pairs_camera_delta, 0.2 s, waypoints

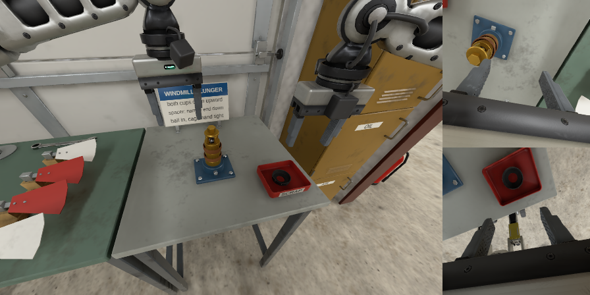R 196 -17 333, 0 76 65, 100 -2 3, 70. L -95 -71 338, 0 76 65, -95 20 -23, 75. Base. Head -2 40. Camera 395, 0 -76 -65

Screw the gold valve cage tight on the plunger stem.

R: position x=+0 y=+0 z=+0 rotation rx=+0.0 ry=+0.1 rz=+0.0 | L: position x=-19 y=+8 z=-9 rotation rx=-0.2 ry=-0.1 rz=+0.1 | base forward=+0 left=+0 turn_left=+0.0
